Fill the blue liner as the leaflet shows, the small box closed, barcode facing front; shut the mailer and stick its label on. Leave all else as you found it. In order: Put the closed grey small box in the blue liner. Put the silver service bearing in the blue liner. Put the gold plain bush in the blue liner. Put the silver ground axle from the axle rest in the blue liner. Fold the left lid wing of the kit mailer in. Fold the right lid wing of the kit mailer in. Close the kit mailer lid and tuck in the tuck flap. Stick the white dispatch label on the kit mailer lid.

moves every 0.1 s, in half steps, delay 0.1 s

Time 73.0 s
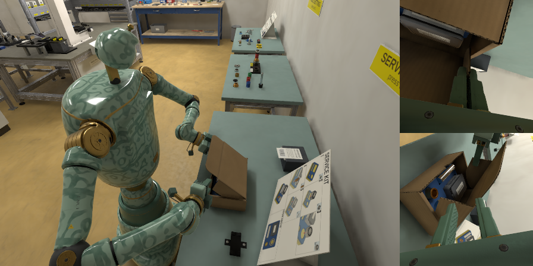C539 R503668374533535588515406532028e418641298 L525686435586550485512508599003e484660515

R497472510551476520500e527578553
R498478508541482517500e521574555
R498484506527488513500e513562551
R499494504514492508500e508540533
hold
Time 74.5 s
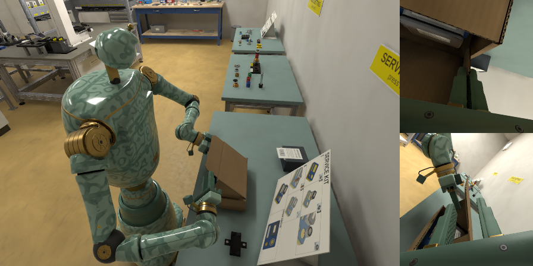C539 R503662380508491599557419488029e427666318 L524686435585550485512508599003e484660515

R501498529505498514500e505518522
R501496533e505522528
R500496523500500500500e503516521
R500498508
hold
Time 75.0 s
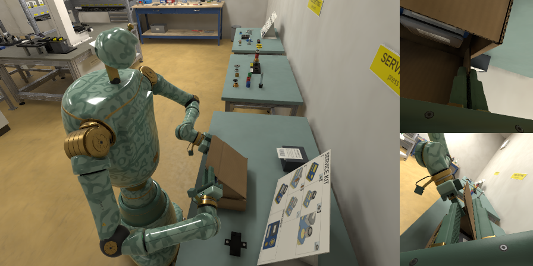C539 R503662387507488599566426486019e428670323 L524686435585550485512508599003e484660515

R500500500500500500480
hold
hold
hold
hold
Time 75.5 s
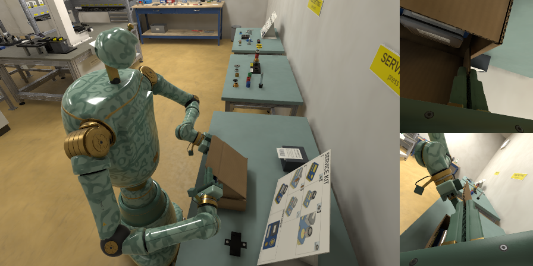C539 R503662387507488599566426486002e428670324 L524686435585550485512508599003e484660515

hold
L500500500500500500517
hold
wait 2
L493492502
L483482508
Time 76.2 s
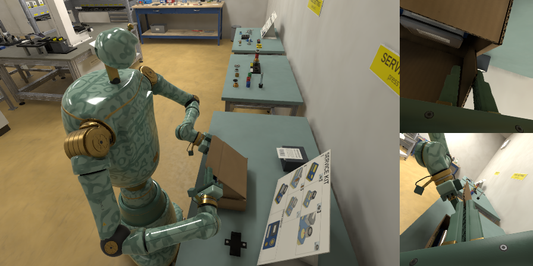C539 R503662387507488599566426487002e428670324 L525686435585550485512508599020e484660515

L476476514
L475474518
R498500501499500498500 L478476521
R496502501498500491500 L483484525
R493506502497500481500 L494490531508506500494e501478533
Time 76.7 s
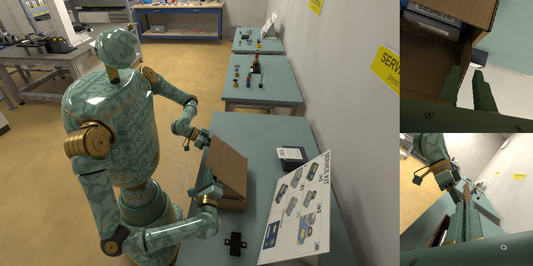C539 R503662387507488599565425487002e428670324 L519681439585550485512508599020e481661518

R489512501492500467500 L505494545521516499500e511450553
R487522503489500449500 L512496547533524500497e515434560
R484530504487500432500 L517496538539530500500
R487538503484500419500 L522492520543534501500
R491544502480500410500 L525492507543536501500
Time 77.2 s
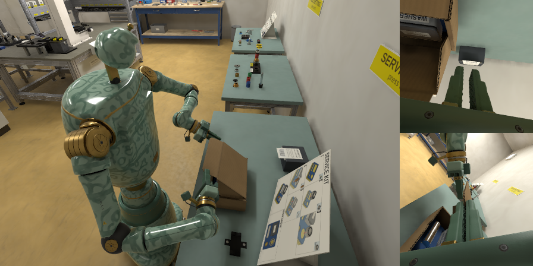C539 R501666388504494600534406493002e427673327 L521679449583553482528488595011e484649530

R498548501479500406500 L525490500543536501500
R502552501480500404500e496528547 L525488498543534501500
R509550498479502406500e498528553 L525488498543534501496
R515546498479502406500e500526554 L525490498543534501500
R519542497480502410500e503522552 L525488500543536501495
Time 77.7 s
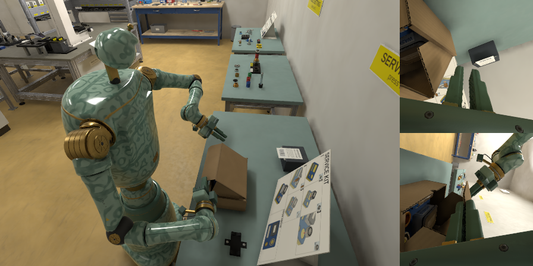C539 R500678388504508600453412509002e426679338 L527677450576561479556454569003e489636533

R519538497482502419500e503518552 L523488498545536502500
R519530497484502428500e504514549 L522488495544534499500
R517526498488502437500e503512544 L516492486541534501500
R513524499490502452500e500510537 L506496469539530500500
R506518500492502467500 L493500447535528501500e541480430
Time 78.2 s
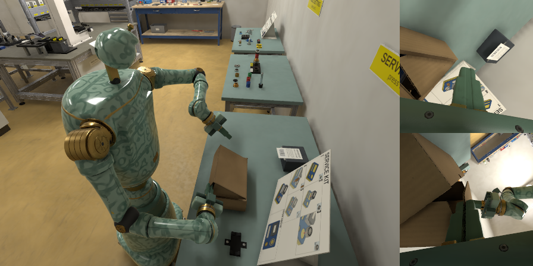C539 R504688387513516598408466518002e427683350 L533674448570569482571435526000e495626530

R504514499496502476500 L483504429533526500500
R502512501496502482500 L477506424531524500500
R502512501498502485500 L477510432525520500500
R502512501497500487500 L478516449515512500500
R502510501497500489500 L480522468506506500500
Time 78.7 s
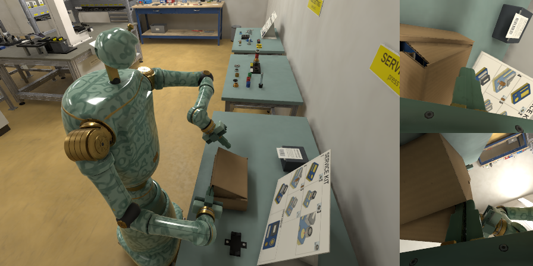C539 R505692387517517597403485520002e427685354 L530676431566574487573433490000e504623509

R502510501499502489500 L480526480
R502510501 L482526489
R502510501 L486524496
R502512501 L492516498
L498508499
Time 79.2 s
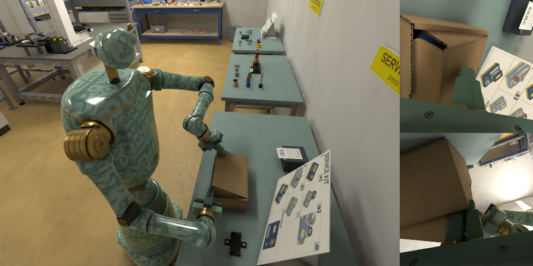C539 R505694387518517597402491519003e427685355 L525682426566574487573433486000e505628502

hold
hold
R502512501497502497510
hold
hold
hold
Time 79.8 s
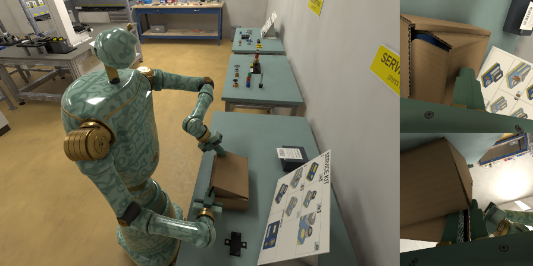C539 R505694387518516597402492519011e427685356 L525682426567574487572432486000e505628502

R502508501
R502500501 L498504499
R502494494 L498506499
R500490485 L498508499
R496488474 L498512501
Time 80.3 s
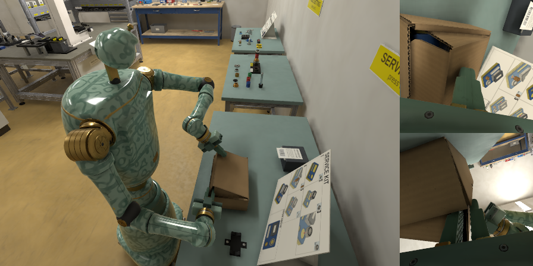C539 R505694387518517597402492520012e427685355 L525683426566574487572432486000e505628502

R495488465 L493516502
R495488464 L491524502
R497488466e499494479 L491528502
R503490474496500501497 L491532502
R518490486485498502500 L491534502
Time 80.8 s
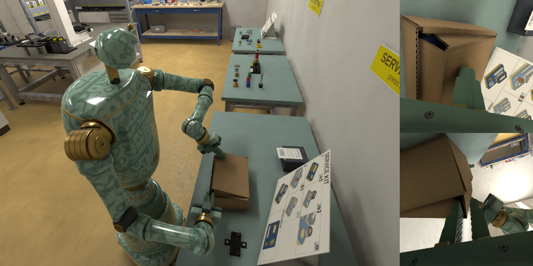C539 R504691379519517597402492520013e426684349 L523687426566574487572433486000e504631502

R533490494475496502497 L494534500
R541490494471496501500 L498532501
R543490495469498498500 L500522500e500506494
R543488495469498500500 L500516500
R540488496469498500493 L500508500
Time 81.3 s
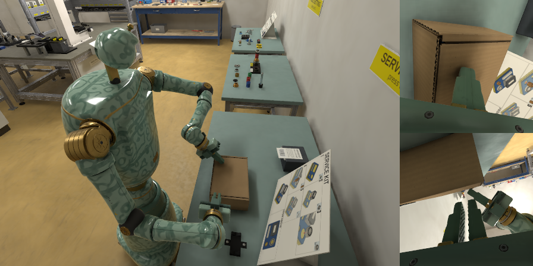C539 R512688376516537591402496519007e435679344 L522694426566574487573433486000e503635501

R539492500471498501500e546476500
R534498513477498500500 L500492500
R525504529486498498500 L500468500
R515512543 L516452502501498496510
R511518553498500499500 L544456507501494490508
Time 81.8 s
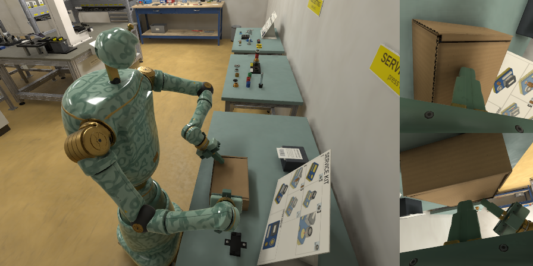C539 R522687378513557581401500516000e446674345 L522692426566574487573433486000e504634501

R509520546 L573472513502492486505
R504520530 L597486517501492482500
R502522515 L609494518499492479509e503488505
R500524506e497508520 L610498521499492481500e504488501
R500520500 L610498523499492481506e502494499
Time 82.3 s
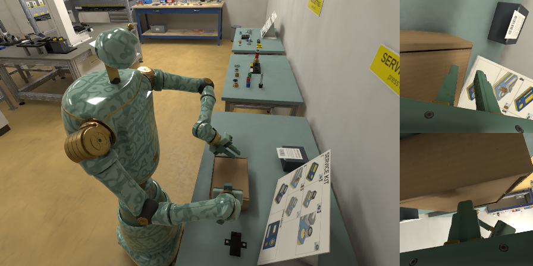C539 R524693388513557581401500516000e447676352 L542686430576565492564424490024e505629503

L609500525497492481500e502500494
L607504524497492481500e501504488
L606504522497492481500e501508480
L592502520494492482500e502508478
L569500514496492484500
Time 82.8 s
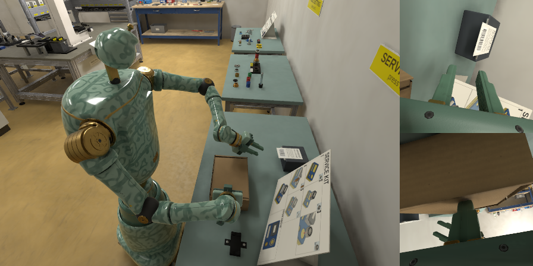C539 R524694388514557581401500516000e447677354 L571687436586551498551414496030e505629500

L543498509497496489500
L518500503
L504500501499500498500
hold
hold
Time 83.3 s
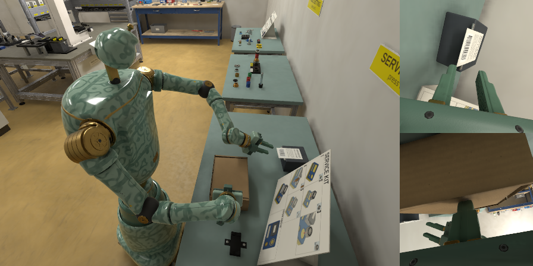C539 R524694388514556581401500516000e447677354 L581687438590544500544410500030e505631497

hold
hold
L500502500
L502502499
hold
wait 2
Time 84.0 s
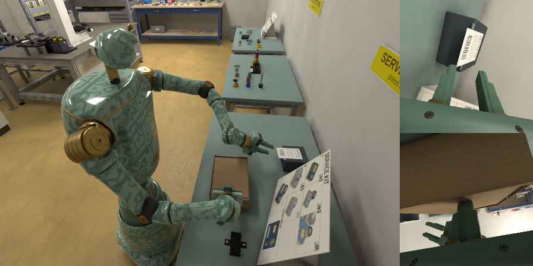C539 R524694388514556581401500516000e447677354 L582687438590544500544410500030e505631497

L509508504501502490497
L520518509499506479496
L527524513497510472500
L529526514498510468500
L530526512499510467500
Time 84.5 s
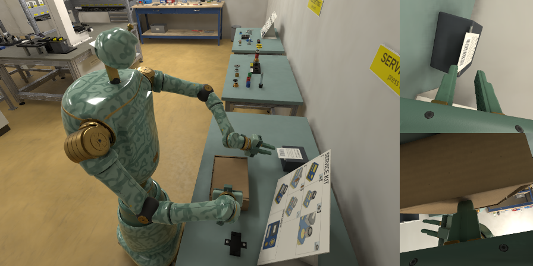C539 R524694388514556581401500516000e447677354 L586691440595530495530404499026e504635496

L528526510499512467495
L529520508498510475500
L531514502500506485497
L532506496
L530508496
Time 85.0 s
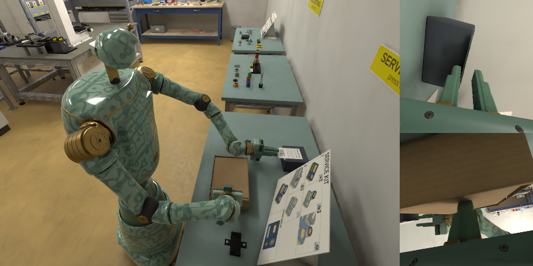C539 R524694388514557581401500516000e447677354 L594696442599509488508400499018e500645489

L520504495
hold
L501498498
L501498498500500500482
hold
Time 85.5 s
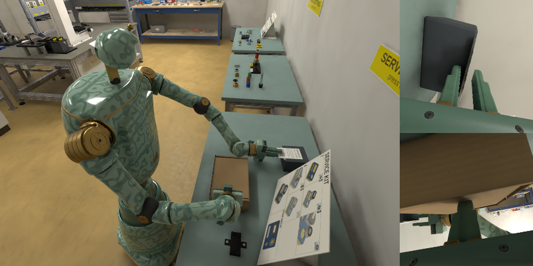C539 R524694388514557581401500516000e447677354 L598697441599509488509400499018e499647484

hold
hold
hold
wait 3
L500500500
L502480499
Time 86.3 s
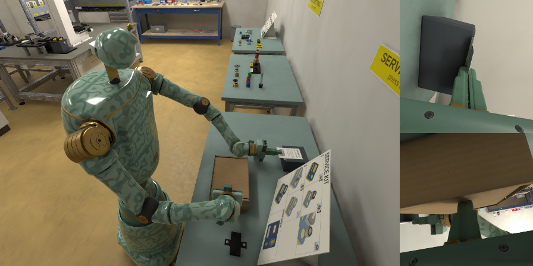C539 R524694388514557581401500516000e447677354 L598696441599508488508400498000e499647483

L502454499e519462530
L499438496e521452537
L487436493e518456542
L461446482e511468544
L432458468500502500500e504480540
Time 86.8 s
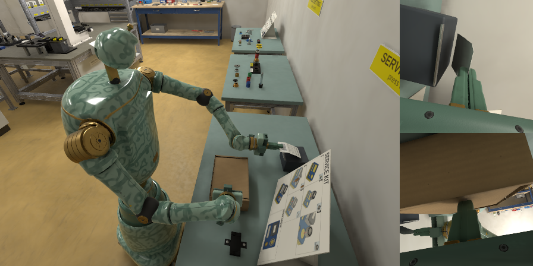C539 R524694388514556581401500516000e447677354 L596684440599509488509400499000e503638491

L414470459e497494534
L406478457499502502500e496506522
L404488458501500504500e494514513
L402492457501500504500e491522504
L402496457501502502500e488530497
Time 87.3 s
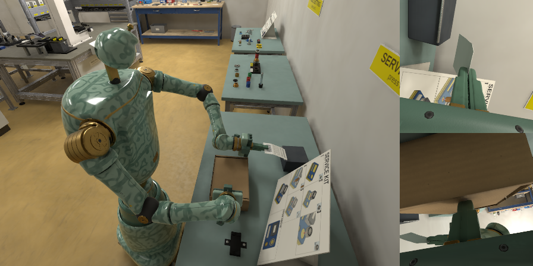C539 R524694388514556581401500516000e447677354 L572677429598512486512401498000e503637499

L401500459501502502500e486536490
L399504461501500504500e484542483
L399504459501500504500e479546478
L399506459501500504500e476550473
L401506461501500504500
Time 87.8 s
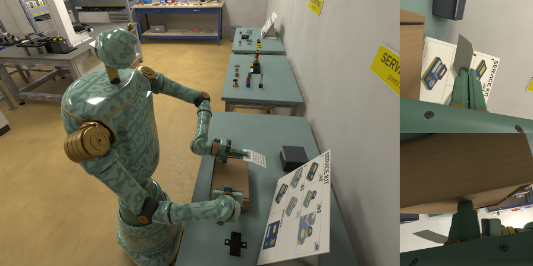C539 R524694388514557581401500516000e447677354 L546677419598516485516401497000e499646497

L402508464500500506500
L408508465
L427506472499500504500e469542469
L447502480
L474502489
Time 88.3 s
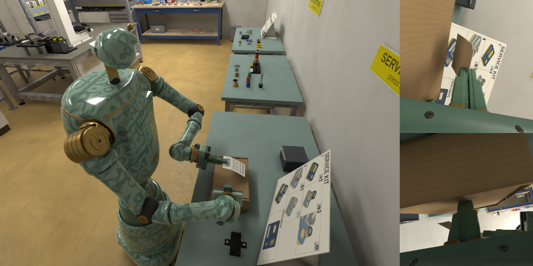C539 R524694388514556581401500516000e447677354 L523679411597520485520402497000e491660489

L491502496
hold
hold
L503520503500502500500
L503540505
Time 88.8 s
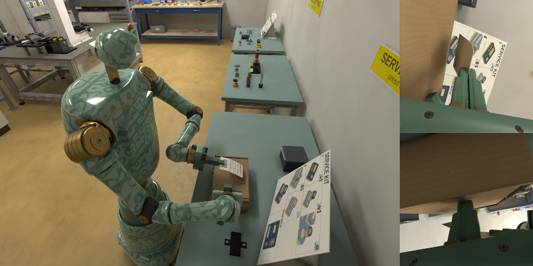C539 R524694388514556581401500516000e447677354 L521679410597520485520402497000e489662487

L501544504
L495538503
L491534502
L491530502502502501513e497504497
L496518501e501498496
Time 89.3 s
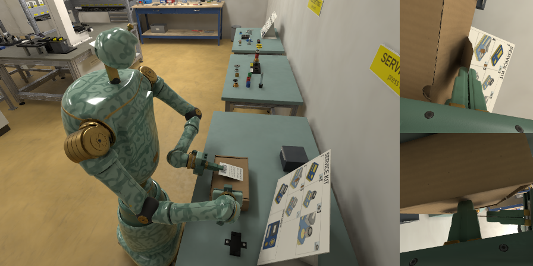C539 R524694388514556581401500516000e447677354 L520690411597520484520402497000e487664488

hold
hold
L498500499
L489500501
L477500502
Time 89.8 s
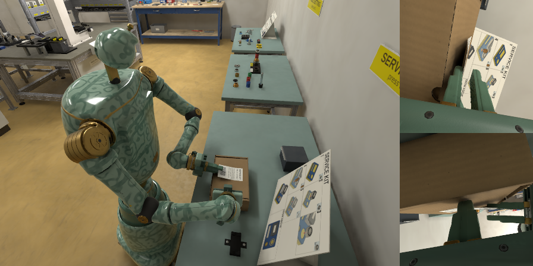C539 R524694388514556581401500516000e447677354 L519691411596521484520402496013e487664487

L465500505
L465500507
L467496506
L474494505499498502497
L490494506500498515500
